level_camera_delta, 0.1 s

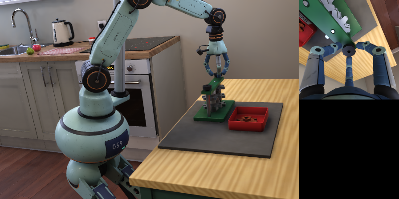R 258 420 1532, 0 100 1, 6 -1 100, 43, tips 0 -30 147, 26 15 147, -25 15 146. Base. Camera 587, -4 31 95, 99 12 0

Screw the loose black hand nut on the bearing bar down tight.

R500500500499441499501t500500500i500500500m501499500
